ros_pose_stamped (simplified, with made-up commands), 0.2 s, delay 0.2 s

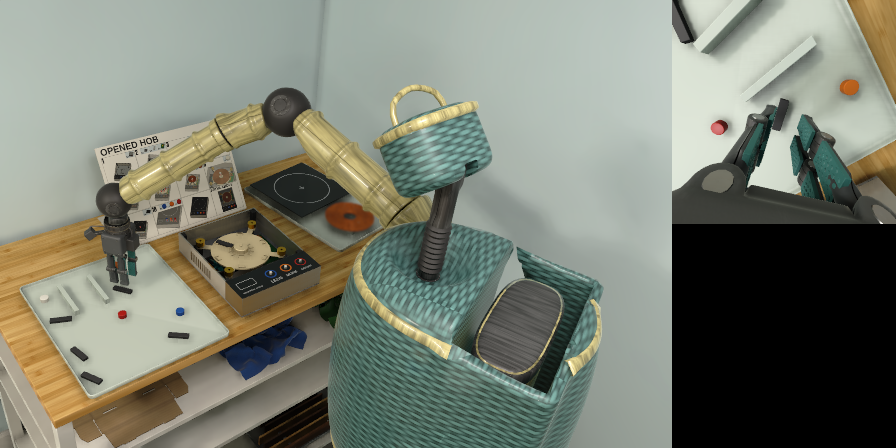R 876 -40 62, -1 -1 -100, 28 -96 1, 30. Base. Camera -215 926 1233, 37 -74 -57, -86 -50 10
pose: {position: {x: 0.8755, y: -0.0405, z: 0.0623}, orientation: {x: 0.990, y: 0.141, z: -0.006, w: 0.004}}
gripper: {position: 0.0305}
base: {forward: 0.0000, left: 0.0000, turn_left: 0.000}

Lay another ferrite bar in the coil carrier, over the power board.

pose: {position: {x: 0.8786, y: -0.0327, z: 0.0504}, orientation: {x: 0.989, y: 0.145, z: -0.003, w: 0.000}}
